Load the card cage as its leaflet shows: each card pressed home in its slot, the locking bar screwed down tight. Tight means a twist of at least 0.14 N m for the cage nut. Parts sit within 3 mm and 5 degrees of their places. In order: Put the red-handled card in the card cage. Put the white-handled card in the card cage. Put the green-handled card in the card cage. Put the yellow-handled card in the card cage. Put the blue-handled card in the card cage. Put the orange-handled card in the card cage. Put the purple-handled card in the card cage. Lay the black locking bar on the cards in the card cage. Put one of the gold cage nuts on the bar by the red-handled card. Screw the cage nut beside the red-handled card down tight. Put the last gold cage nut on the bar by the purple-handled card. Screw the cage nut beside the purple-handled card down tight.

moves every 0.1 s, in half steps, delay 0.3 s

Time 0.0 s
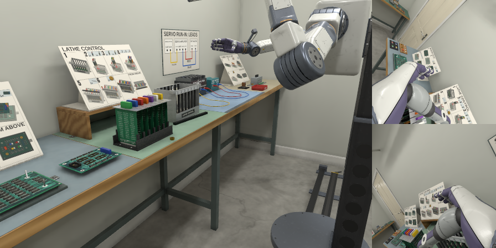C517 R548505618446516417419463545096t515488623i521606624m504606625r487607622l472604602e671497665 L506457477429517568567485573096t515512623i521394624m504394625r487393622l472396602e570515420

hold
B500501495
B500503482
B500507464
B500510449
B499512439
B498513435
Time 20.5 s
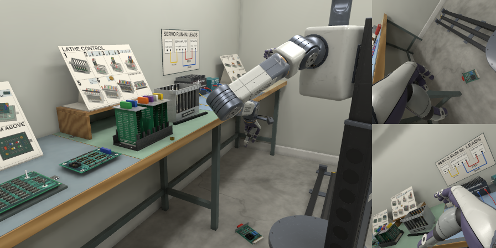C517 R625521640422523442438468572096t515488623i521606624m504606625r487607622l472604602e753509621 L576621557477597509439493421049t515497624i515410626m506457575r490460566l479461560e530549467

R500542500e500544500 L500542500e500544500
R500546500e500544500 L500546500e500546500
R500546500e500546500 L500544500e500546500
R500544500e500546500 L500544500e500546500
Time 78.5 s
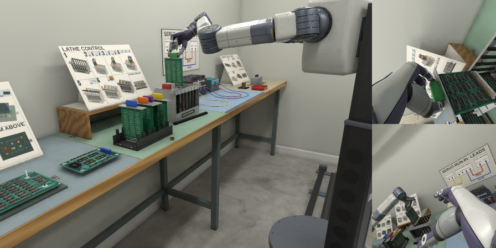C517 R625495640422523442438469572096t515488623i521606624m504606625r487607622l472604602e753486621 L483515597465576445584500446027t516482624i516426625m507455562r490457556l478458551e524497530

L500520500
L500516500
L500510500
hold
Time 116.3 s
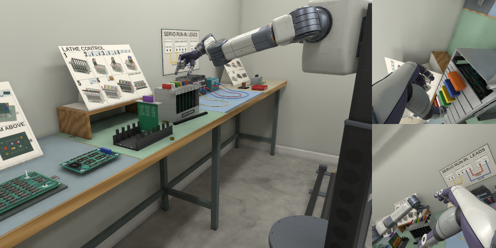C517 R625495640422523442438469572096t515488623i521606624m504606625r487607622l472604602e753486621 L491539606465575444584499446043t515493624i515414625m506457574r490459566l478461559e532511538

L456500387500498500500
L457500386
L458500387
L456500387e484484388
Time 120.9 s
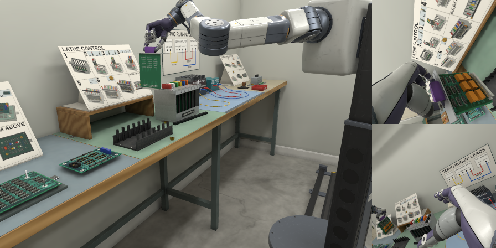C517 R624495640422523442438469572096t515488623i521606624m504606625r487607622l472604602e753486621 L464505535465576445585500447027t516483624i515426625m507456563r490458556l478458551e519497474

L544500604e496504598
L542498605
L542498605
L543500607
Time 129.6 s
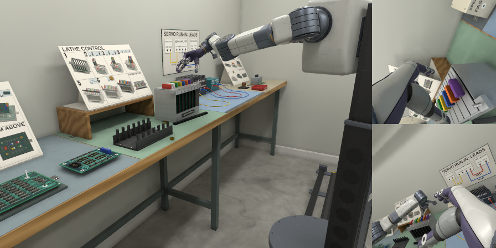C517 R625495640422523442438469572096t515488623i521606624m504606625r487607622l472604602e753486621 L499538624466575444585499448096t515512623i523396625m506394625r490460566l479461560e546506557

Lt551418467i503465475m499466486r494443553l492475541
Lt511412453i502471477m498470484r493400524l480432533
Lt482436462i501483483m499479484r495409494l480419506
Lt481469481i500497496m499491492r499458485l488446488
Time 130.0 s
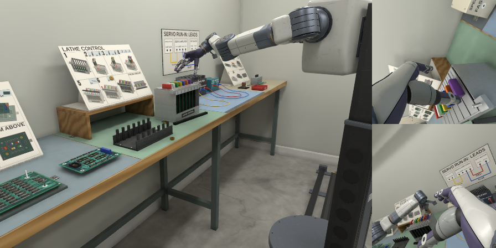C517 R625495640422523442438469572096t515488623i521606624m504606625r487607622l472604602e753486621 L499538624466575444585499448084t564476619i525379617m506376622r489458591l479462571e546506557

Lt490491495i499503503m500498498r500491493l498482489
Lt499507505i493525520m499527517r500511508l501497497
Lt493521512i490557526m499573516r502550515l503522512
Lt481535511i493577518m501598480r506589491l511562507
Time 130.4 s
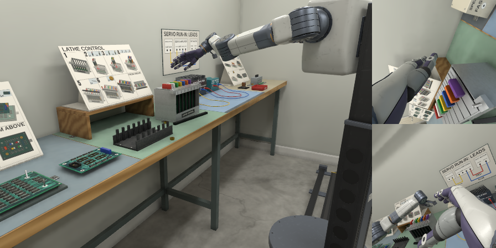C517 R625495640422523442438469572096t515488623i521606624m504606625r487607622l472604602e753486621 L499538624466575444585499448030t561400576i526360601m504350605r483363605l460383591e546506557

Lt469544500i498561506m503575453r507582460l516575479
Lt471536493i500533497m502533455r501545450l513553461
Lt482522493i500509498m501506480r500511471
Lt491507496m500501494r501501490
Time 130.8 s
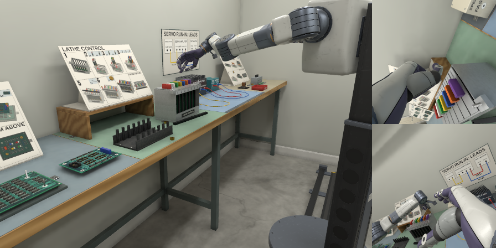C517 R625495640422523442438469572096t515488623i521606624m504606625r487607622l472604602e753486621 L499538624466575444585499448000t541432588i517438628m505451595r489449600l469443597e546506557

Lt496504498i501504499r500500495l501500494
L505500492504502500500i501505499l500500495
L514498480510504501500
L526498461521506504500r500500499e448536433
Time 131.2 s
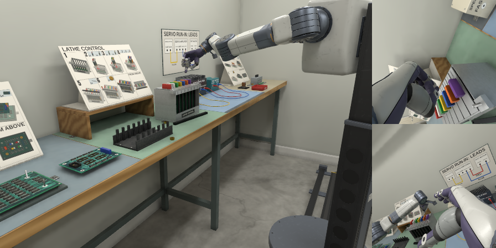C517 R625495640422523442438469572096t515488623i521606624m504606625r487607622l472604602e753486621 L499538624466575444585499448000t523453581i517447626m506456575r490460570l478462564e546506557

L537498445529506506500e441544409
L544498434534508506500
L548498429534508506500
L547502427536508506500
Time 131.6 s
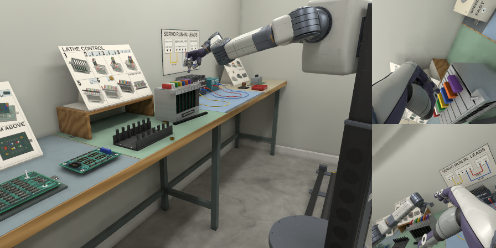C517 R625495640422523442438469572096t515488623i521606624m504606625r487607622l472604602e753486621 L504538619462581455583509445000t521456580i518453624m506457574r490460567l478462560e537512545

L544510429536510506500
L535520430536510506500
L527532432536508506500
L516552437536508506500e491534384
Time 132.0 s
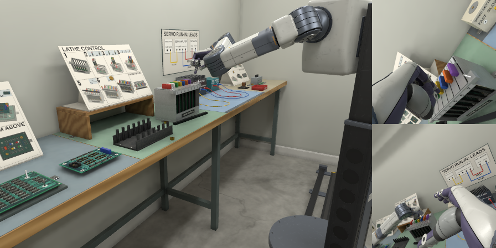C517 R625495640422523442438469572096t515488623i521606624m504606625r487607622l472604602e753486621 L512538607456587476579524444000t521456580i518453624m506457574r490460567l478462560e531520529

L501572443536510506500
L486592450534510506500
L477602458531508505500
L471604464528508504500e516512414
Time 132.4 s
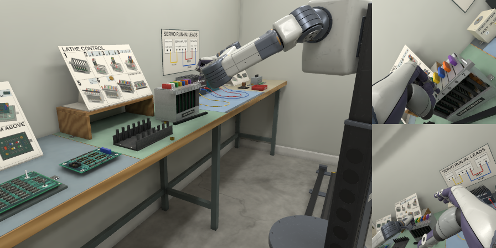C517 R625495640422523442438469572096t515488623i521606624m504606625r487607622l472604602e753486621 L516548594451587505573544448000t521456580i518453624m506457574r490460567l478462560e528530501

L469606467526508505500e517510427
L470598474524506504500e517512450
L475590482515504502500
L478572494510502501500
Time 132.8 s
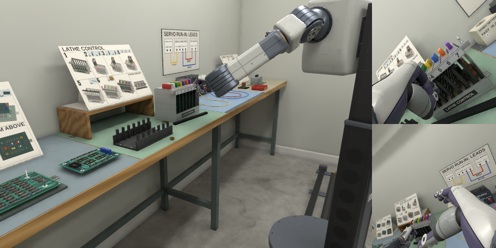C517 R625495640422523442438468572096t515488623i521606624m504606625r487607622l472604602e753486621 L510568587448582525568557454000t521456580i518453624m506457574r490460567l478462560e531533482

L483558503
L486546508
L489540509
L491530505
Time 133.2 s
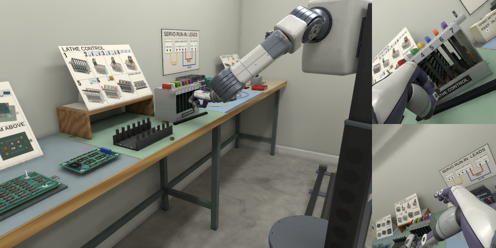C517 R625495640422523442438469572096t515488623i521606624m504606625r487607622l472604602e753486621 L506582585448579533567561458000t521456580i518453624m506457574r490460567l478462560e534536479

hold
hold
hold
hold
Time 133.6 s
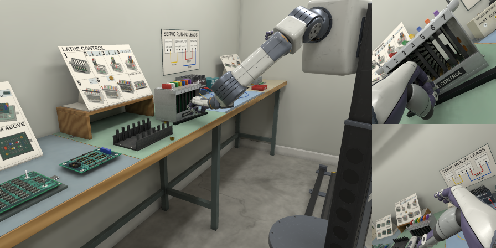C517 R625495640422523442438469572096t515488623i521606624m504606625r487607622l472604602e753486621 L504590586448579533567561458000t521456580i518453624m506457574r490460567l478462560e536540481

hold
L491502505
L482506509
L480512510
L486514508
L498514501e500502507
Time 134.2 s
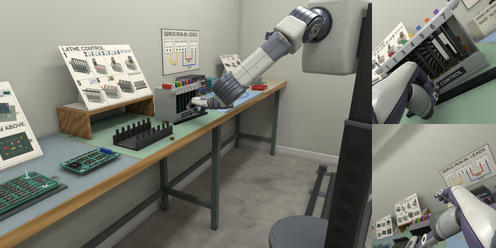C517 R625495640422523442438469572096t515488623i521606624m504606625r487607622l472604602e753486621 L502590587448579533567561458000t521456580i518453624m506457574r490460567l478462560e536540482

L507512496e501500502
L516508488e503502493
L525506483e504502488
L528504481500500500500
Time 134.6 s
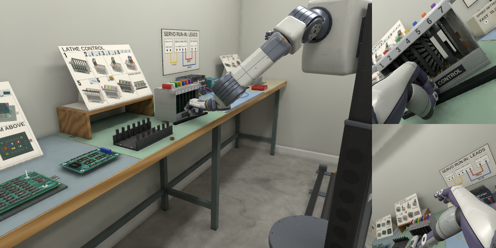C517 R625495640422523442438469572096t515488623i521606624m504606625r487607622l472604602e753486621 L501592588448579533567561458000t521456580i518453624m506457574r490460567l478462560e536540483

L529504483
L527504484
L524502486i499502499
L515490491
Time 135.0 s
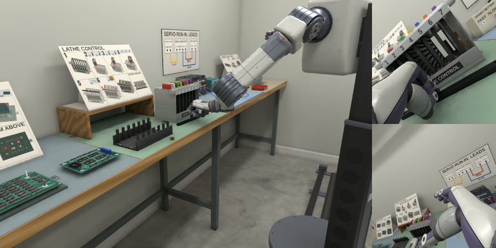C517 R625495640422523442438468572096t515488623i521606624m504606625r487607622l472604602e753486621 L506593584448579533566562458000t521456580i517451625m506457574r490460567l478462560e537540481

L505476497499500498500
L503470501494500490500
L505470501489500481500i500499501
L512472500483500475500
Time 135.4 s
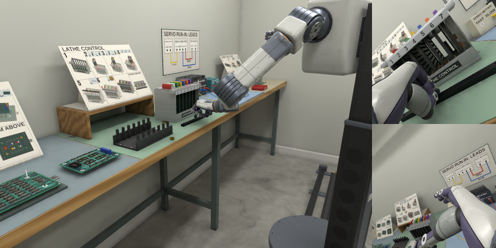C517 R625495640422523442438469572096t515488623i521606624m504606625r487607622l472604602e753486621 L510592582448579533567562458000t521456580i518454624m506457574r490460567l478462560e537541479

L513476499481500472500i500498501e475470505
L514478501482500469500e476470510
L514480501483500471500
L512484500484500477500
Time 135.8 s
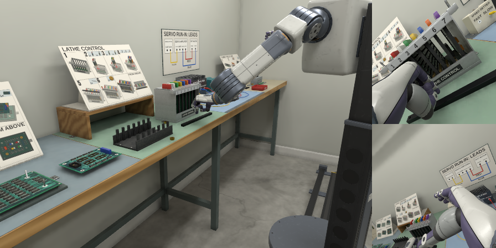C517 R625495640422523442438469572096t515488623i521606624m504606625r487607622l472604602e753486621 L512586582459587526574549453000t521456580i518454624m506457574r490460567l478462560e534537478

L509490499490500483500
L503494501495500491500
L500498500
hold
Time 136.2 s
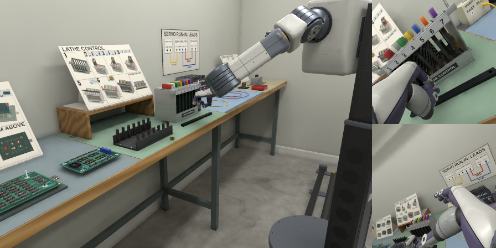C517 R625495640422523442438469572096t515488623i521606624m504606625r487607622l472604602e753486621 L515583582477596515581528449000t521456580i518452625m506457574r490460567l478462560e530531480

hold
Lt500500502i499497501m500500501
Lt499502518i499483504m500499512
Lt496519538i501466504m499488533
Lt495542541i502453500m499458547l501499500
Lt495552524i505459496m500445537
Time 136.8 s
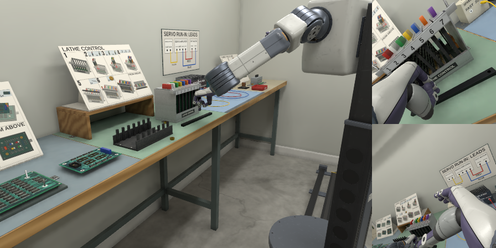C517 R625495640422523442438469572096t515488623i521606624m504606625r487607622l472604602e753486621 L515583582478596514582526448000t521456582i517450625m506457575r490460567l478462560e530531481

Li506472495m502451517
Lt499519498m502472502
Lt500507498
Lt500503499
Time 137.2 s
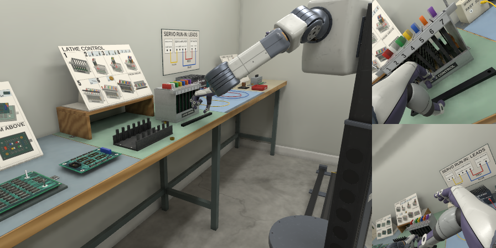C517 R625495640422523442438469572096t515488623i521606624m504606625r487607622l472604602e753486621 L515583582478596514582526448064t516492625i519406628m505421623r490460567l478461559e530531480

hold
Lt500486501i500510501m500510500
Lt500482501i500512501m500512500
Lt500484501i500513500m500512500
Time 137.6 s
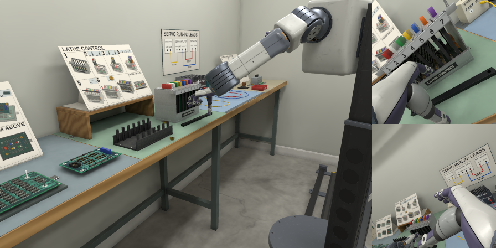C517 R625495640422523442438469572096t515488623i521606624m504606625r487607622l472604602e753486621 L515583582478596514582526448096t515512623i524394624m507394625r490460567l478461560e530531480

L500502500499500498500t500486500i500511500m500512500
Lt500485500i500512500m500512500
L498502501498500497500t500486500i500513500m500512500
L498502501498502497500t500495500i500512500m500512500
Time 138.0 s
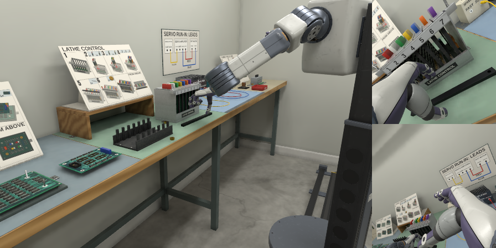C517 R625495640422523442438469572096t515488623i521606624m504606625r487607622l472604602e753486621 L515583582478596514582526448075t515495624i523406625m507405625r490460567l478461560e530531481

L497502502497502495500t500498500i500506500m500511500
L497504502497502495500t500499500i500505500m500505500
L495504503496500493500t500498500i500504500m500504500
L495506503496502493500t500499500i500502500m500501500
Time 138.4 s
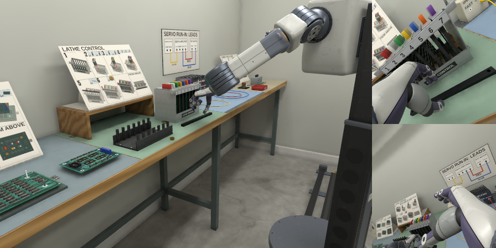C517 R625495640422523442438469572096t515488623i521606624m504606625r487607622l472604602e753486621 L515583582480597513582524448045t515481624i523422625m507420625r490460567l478461560e530531481

L495506503495502491500t501489498i500506499m500507498r500499498l501500498
L495508503493502492500t500498500i500501500m500501500r500500499l501500500
L495508503492502491500t500501500
L495508503494502490500r500500501
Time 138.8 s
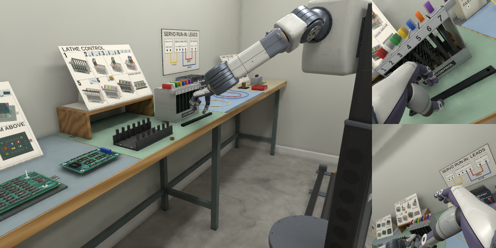C517 R625495640422523442438469572096t515488623i521606624m504606625r487607622l472604602e753486621 L514584582484598511582519446038t515480624i523427625m507427625r490460567l478461560e529530482

L493508504494502490500i500499500
L495508503494502490500
L495508503495502491500
L495506503495502491500
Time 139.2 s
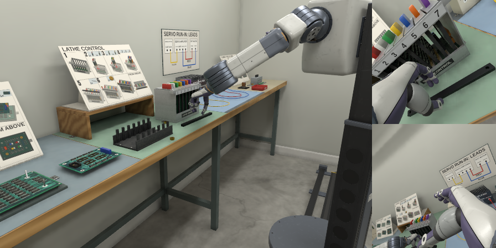C517 R625495640422523442438469572096t515488623i521606624m504606625r487607622l472604602e753486621 L513586583491599506582511445035t515478624i523429625m507428625r490460566l479461559e528529483

L495506503494502494500
L497506502497502495500
L498504501498502497500
L498502501498500497500
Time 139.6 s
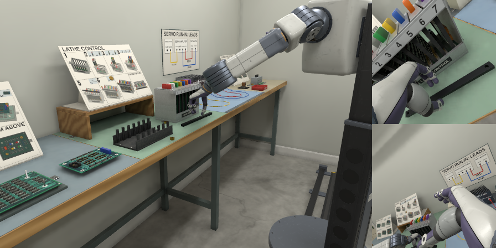C517 R625495640422523442438469572096t515488623i521606624m504606625r487607622l472604602e753486621 L512587583498600502582503443036t515479624i523428625m507428625r490460566l479461559e528529485

hold
L500500500
hold
hold
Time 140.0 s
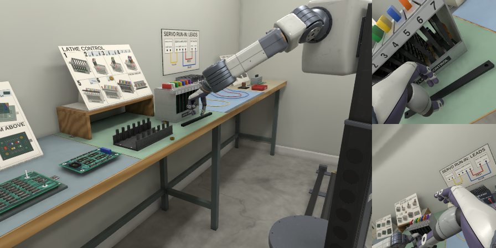C517 R625495640422523442438469572096t515488623i521606624m504606625r487607622l472604602e753486621 L512588583500600500582500442036t515479624i523428625m507428625r490460566l479461559e528529486

L500514500t500497500i500503500m500503500
L500526500501500502500t500495500i500504500m500505500
L500532500i500504500
L500526500t500496500i500504500m500505500
L500516500t500497500i500504500m500505500
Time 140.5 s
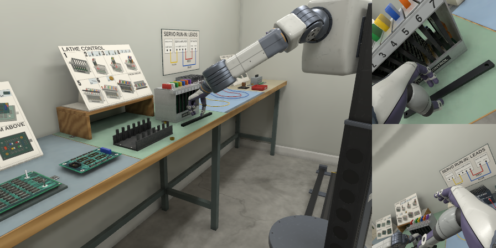C517 R625495640422523442438469572096t515488623i521606624m504606625r487607622l472604602e753486621 L512590583500600500582500442033t515478624i523430625m507429625r490460566l479461559e528529486

Lt500497500i500504500m500505500
Lt499497500i500505500m500505500
Lt499497500i500505500m500505500
Lt500496500i500505500m500505500
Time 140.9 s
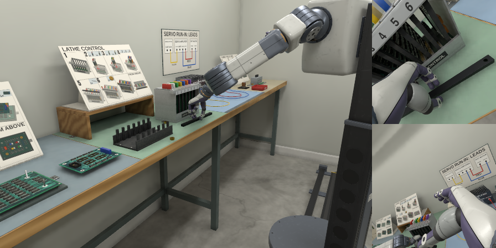C517 R625495640422523442438469572096t515488623i521606624m504606625r487607622l472604602e753486621 L512594583500600500582500442023t516473624i523435625m507436625r490460566l479461559e529531486

Lt500496500i500505500m499500500
Lt500501500i500505500m500499500
Lt500498499i500501499m500502499
Lt501492498i499503498m500506498r500500498l500500499
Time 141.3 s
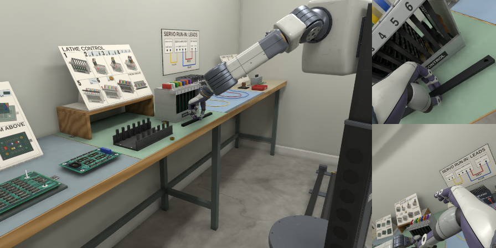C517 R625495640422523442438469572096t515488623i521606624m504606625r487607622l472604602e753486621 L512594583500600500582500442014t515470624i524440625m507441626r490460566l479461559e529531486

Lt502486496i499504498m499508497r500500497l500500497
Lt502485496i499506498
Lt501486496r500500497l501500497
L500492500m500507497r500500497
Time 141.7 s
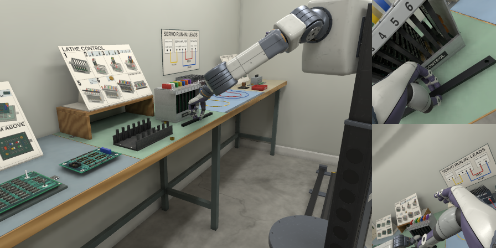C517 R625495640422523442438469572096t515488623i521606624m504606625r487607622l472604602e753486621 L512594583500600500582500442012t515469624i523442625m506442625r490460565l479461558e529531486

L500484500l501499498
L500468500r500500497l500499498e490482499
L503454501
L511432503r500499497l500500498
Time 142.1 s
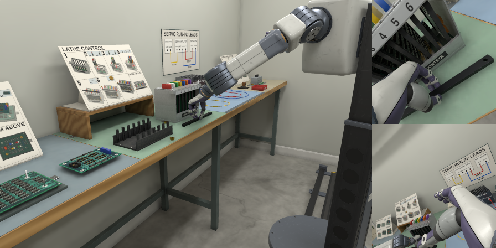C517 R625495640422523442438469572096t515488623i521606624m504606625r487607622l472604602e753486621 L512593583500600500582500442012t515468624i524442625m506442625r490460562l479461555e529531486

L522414506500498500500
L523400507r500499498l500499498
L518398510
L502396515500498500500e482468525
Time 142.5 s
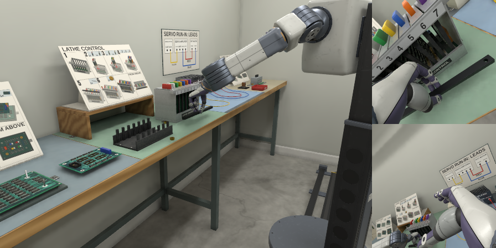C517 R625495640422523442438469572096t515488623i521606624m504606625r487607622l472604602e753486621 L513583584500600500582501443012t515468624i524442625m506442625r490460559l479460553e527527486

L485402521497496499500r500499499l500499499e482466532
L464410529
L446420535500498500500
L433434536500496500500r499499499
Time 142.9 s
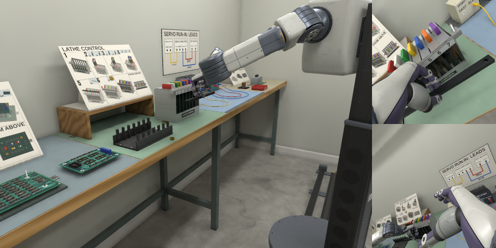C517 R625495640422523442438469572096t515488623i521606624m504606625r487607622l472604602e753486621 L516562586499600501583501444012t515468624i524442625m506442625r490459557l478459552e524522489

L428446536
L444470527500498500500
L462486518
L484498508
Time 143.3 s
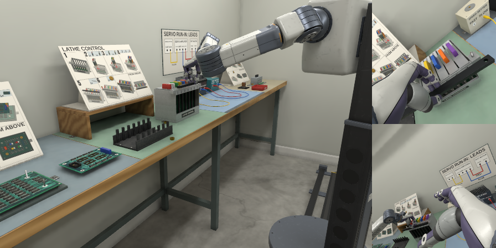C517 R625495640422523442438469572096t515488623i521606624m504606625r487607622l472604602e753486621 L503546594500600499584500446012t515468624i524442625m506442625r490458556l478458551e521516499

L495498503
hold
hold
L497506499
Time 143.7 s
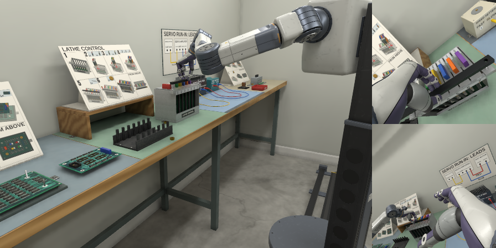C517 R625495640422523442438469572096t515488623i521606624m504606625r487607622l472604602e753486621 L498545596500600500584500446012t515468624i524442625m506442625r489458556l478458551e521515501

L497512499
L497514499
L499514498
L500514500
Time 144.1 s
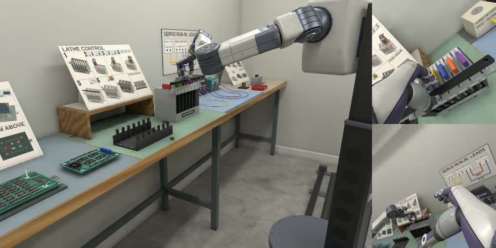C517 R625495640422523442438469572096t515488623i521606624m504606625r487607622l472604602e753486621 L497545596500600500584500446012t515468624i524442625m506442625r489458556l478458551e521515501

L502514499501500502500
L502514499506500506500
L503514498510500513500
L502516496509500515500
